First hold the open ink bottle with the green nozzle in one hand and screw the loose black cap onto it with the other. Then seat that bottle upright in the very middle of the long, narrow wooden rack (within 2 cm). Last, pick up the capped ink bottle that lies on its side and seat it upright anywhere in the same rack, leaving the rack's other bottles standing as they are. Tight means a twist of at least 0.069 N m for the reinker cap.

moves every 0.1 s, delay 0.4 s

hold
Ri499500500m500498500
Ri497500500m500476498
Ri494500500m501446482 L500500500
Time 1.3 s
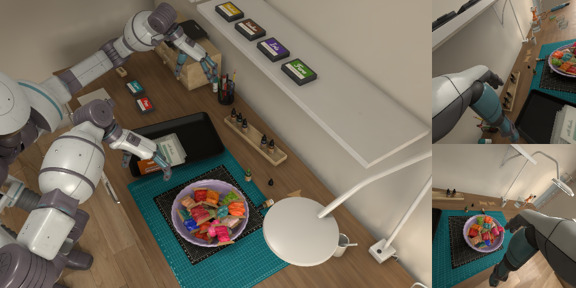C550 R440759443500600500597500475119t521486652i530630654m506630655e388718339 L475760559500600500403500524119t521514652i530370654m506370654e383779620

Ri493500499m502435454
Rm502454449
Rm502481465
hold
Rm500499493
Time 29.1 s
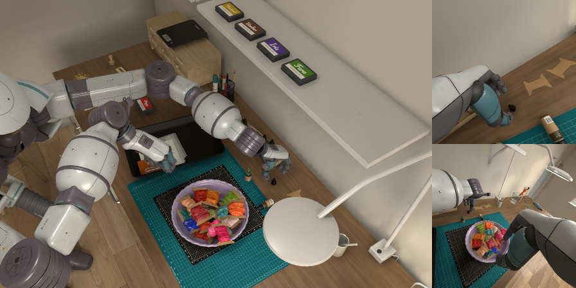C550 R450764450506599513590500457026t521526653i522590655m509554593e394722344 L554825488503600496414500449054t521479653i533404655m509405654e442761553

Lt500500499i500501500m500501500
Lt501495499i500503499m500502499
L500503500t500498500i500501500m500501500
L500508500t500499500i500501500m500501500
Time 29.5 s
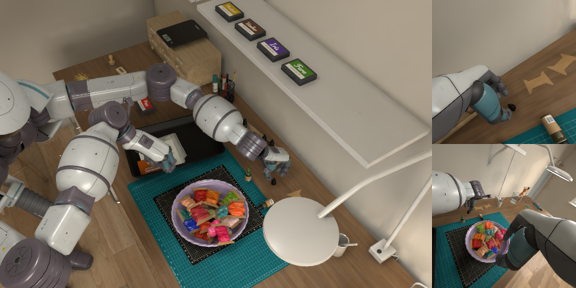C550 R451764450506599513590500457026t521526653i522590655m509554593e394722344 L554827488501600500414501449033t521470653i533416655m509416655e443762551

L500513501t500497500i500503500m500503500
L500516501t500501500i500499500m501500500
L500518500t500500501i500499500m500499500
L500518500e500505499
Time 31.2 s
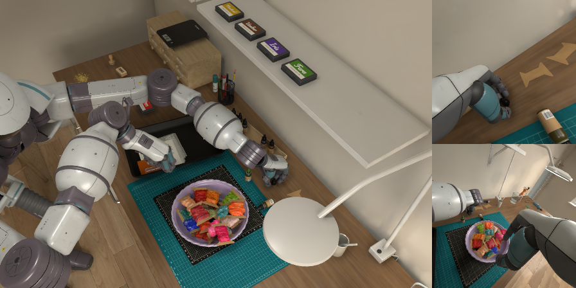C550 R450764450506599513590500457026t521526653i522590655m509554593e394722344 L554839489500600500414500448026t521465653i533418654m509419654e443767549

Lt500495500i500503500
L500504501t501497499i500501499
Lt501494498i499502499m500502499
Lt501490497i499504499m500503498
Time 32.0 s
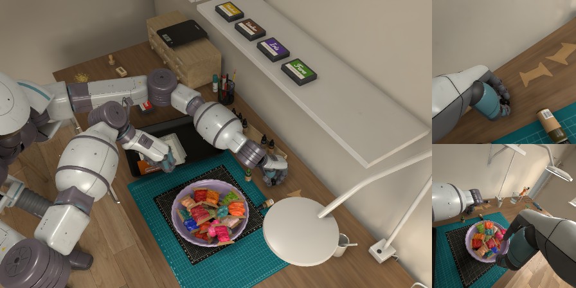C550 R450764450506599513590500457026t521526653i522590655m509554593e394722344 L554839488500600500414500448013t521460653i533427654m509428654e443767549

hold
L500498500
R501501500 L500492500
R504502502502502500500 L500483500t502493499i499503499
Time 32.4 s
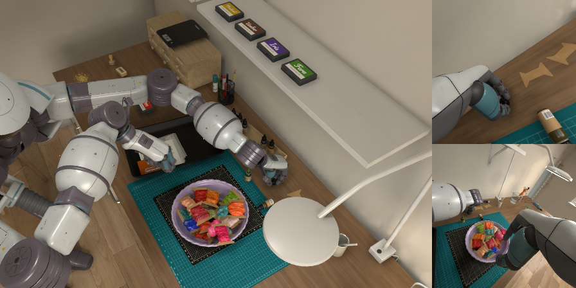C550 R450764450506599513590500457026t521526653i522590655m509554593e394722344 L554839488500600500414500448011t521459653i534428654m509428654e443767549

R508504505503505499500 L500474500t502495499m500502499
R514508510505508497500 L500464500e500482502
R520512514507511496500 L500458500e500478501
R527516518509515494500 L500455500t501494498e499479502
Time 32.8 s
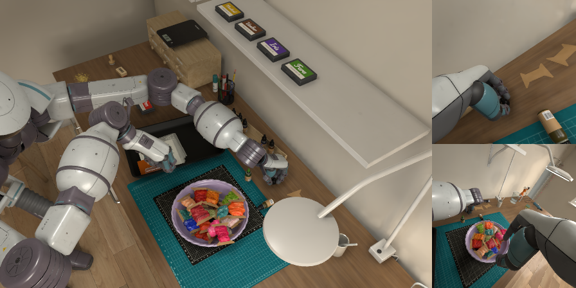C550 R451764450506599513590500457026t521526653i522590655m509554593e394722344 L554838488500600500414500448010t521459653i534427655m509428654e443767549

R531518521510517492500 L500454500e499480501
R533521523511519491500 L500453500e500478498
R534522524511519489500 L501451500e499478498
R533525524509519488500 L500452499e499477496
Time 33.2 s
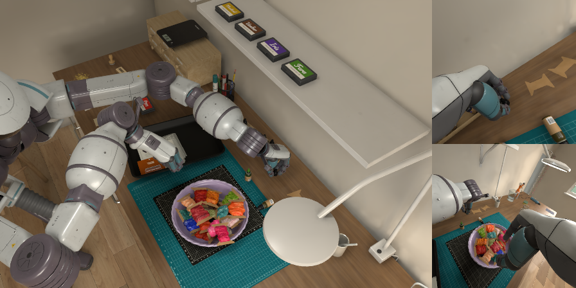C550 R458768455513597520583501445026t521526653i522590655m509554593e398725348 L554821489500600500414500448011t521459653i534427655m509428654e443760551

R533527524508519488500 L498453499
R532528524508519488500 L494452500500499500500
R530531524507518488500 L487457502500497501500
R530533524505517488500e517515546 L477462502500495500500i499504498e495480510
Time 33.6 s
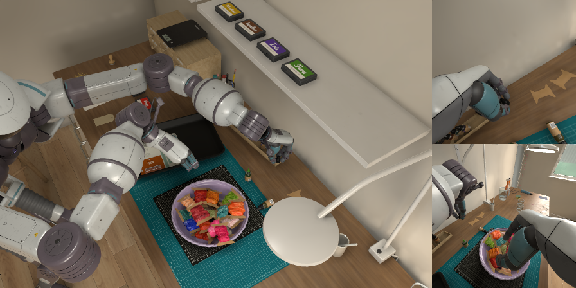C550 R472775464530591528567501426026t521526653i522590655m509554593e407732359 L554803489500600500414500448011t521459653i534427655m509428654e443750551

R529534523504517488500e514509548 L467470502500493500500t501493498i499505498e491482515
R528534522504517487500 L458481504501492501500t502492498m500503499e492489518
R528536522503516487500e512534549 L454490504501490501500e492493520
R528538521502516488500e509539552 L453498503500490501500e491497520
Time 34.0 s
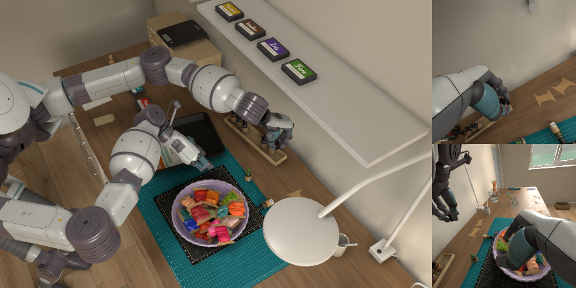C550 R486787474552581527545501411026t521526653i522590655m509554593e416741376 L551783489500600500415500447011t521459653i534427655m509428654e442742550

R528537521502516488500e505538554 L453499503500490501500e491498518
R526537522501515488500e501542556 L452499504501490502500e490491515
R524535521500514489500e497540557 L452498503501490502500e487477513
R518532514500511491500 L452499503500490502500e487475513
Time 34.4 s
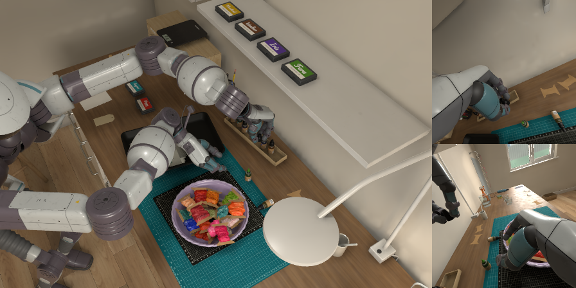C550 R501804484572568514519500402026t521526653i522590655m509554593e421750397 L532773490501600500424501435010t521459653i534427654m509428654e438737559

R511528508500507494500e494529530 L452499503500490501500e487477512
R505522503e495526514 L453499503500490501500e487480509
R501515501e497520504 L456499502501490502500e490488508
R500507500500500499500 L462499502501492502500e493489505
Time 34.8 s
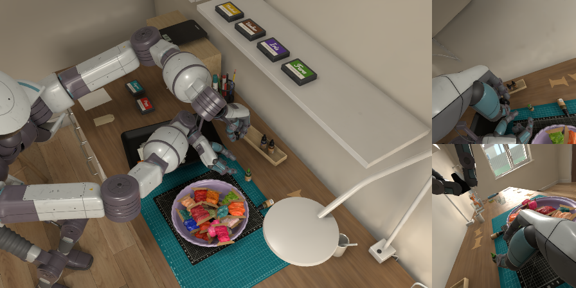C550 R513819492583555497497500400026t521526653i522590655m509554593e422767421 L512772491501600500434501425010t521459653i534427654m509428654e433732567

L470500502500493502500e492485504
R500501500 L478500502500495502500e494488502
L485500501500497501500e497495501
L493501500t501494499i499504499
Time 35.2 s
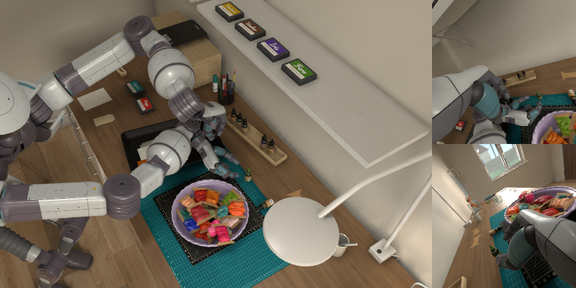C550 R515826494585552494493500400026t521526653i522590655m509554593e420778429 L492772492501600500445501416010t521459653i534427654m509428654e428724572

L498501500500499501500t501495499m499502499
L500501500
hold
R500500500 L500501500m500501500
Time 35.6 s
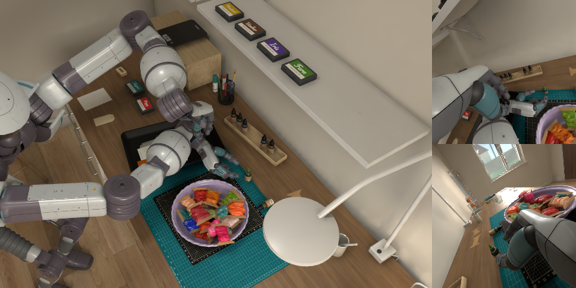C550 R515827494585552494492500400026t521526653i522590655m509554593e420779429 L484771493501600500450500413010t521459653i534427654m509428654e425720574

R504504500 L500506500
R508510499 L501512500
R512514499 L501517500
R516515498 L500520500
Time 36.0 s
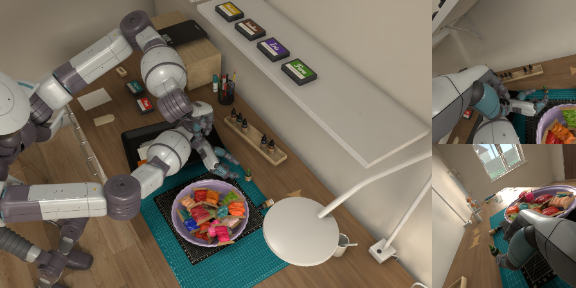C550 R515827494585552494492500400026t521526653i522590655m509554593e420779429 L483772493500600500451500413011t521459653i534427654m508429654e425720574

R517515498 L500517500
R516514498 L500512500e501502500
R513512499 L500506500
R510509499
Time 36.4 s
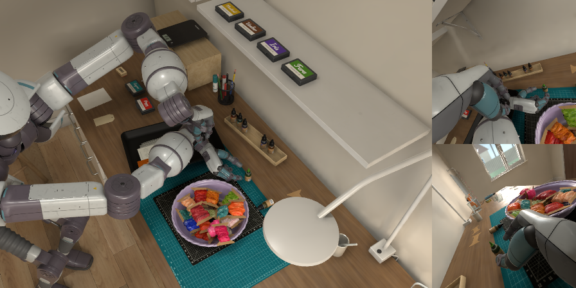C550 R519831493585552494492500400026t521526653i522590655m509554593e419781432 L483777493500600500451500413011t521459653i534427654m509428654e426722574

hold
R501501500
R500500499
hold
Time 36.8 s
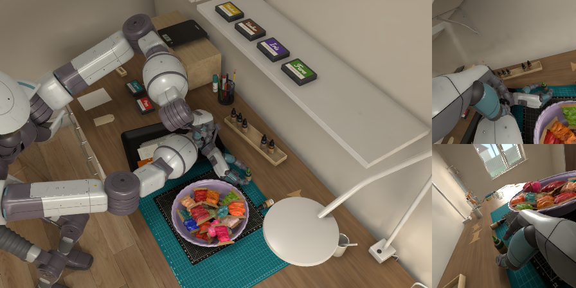C550 R526837492585552493492500400026t521526653i522590655m509554593e418784437 L483782493500600500451500413011t521459653i534427654m509428654e426724574

hold
R501500500
R501499499t500501500i500498500
Rt500505500i501494500
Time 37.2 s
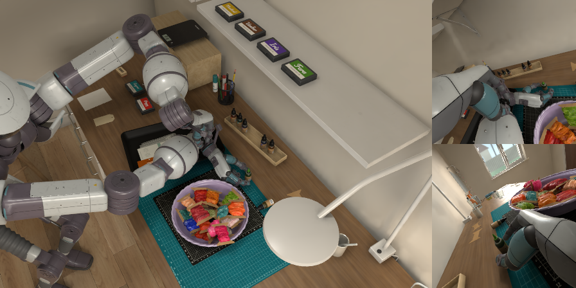C550 R527838492585552494492500400026t521526653i522590655m509554593e417784438 L483782493500600500451500413011t521459653i534427654m509428654e426724574

hold
Rt500504500i501494500
Rt500503500i500495500
Rt500503500i500495500
Rt500503500i500495500
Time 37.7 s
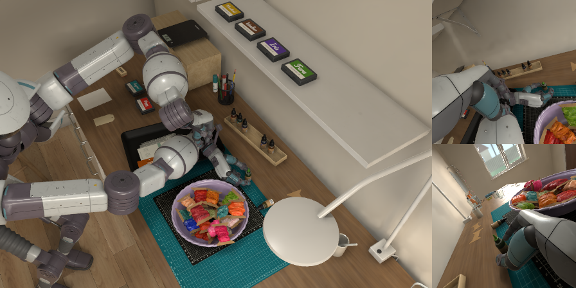C550 R527838492585552494492500400023t522527653i522588655m509554593e417784438 L483782493500600500451500413011t521459653i534427654m509428654e426724574

Rt500504500i501495500
Rt500504500i501495500
Rt499500500i500499500
Rt501513497i502486496m500500498
